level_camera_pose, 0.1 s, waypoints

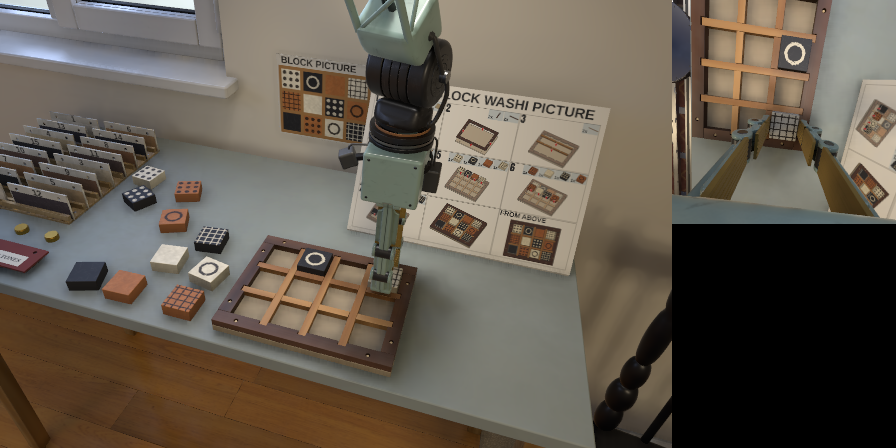R 100 561 623, 0 100 0, 29 0 96, 54. Camera 614, 2 60 80, 100 -3 0
R525640406500600500529500596054

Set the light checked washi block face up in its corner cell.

R525640406500600500529500596058
